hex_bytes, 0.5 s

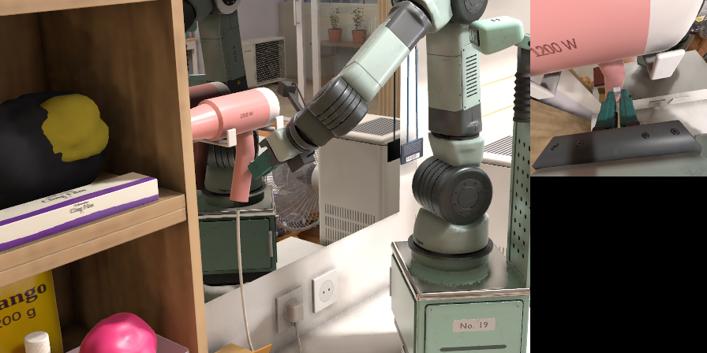R -25 379 1312, -58 59 56, 69 0 72, 11. Camera 1626, -1 29 96, 100 4 0

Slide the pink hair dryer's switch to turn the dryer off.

80080080080081680CBE9
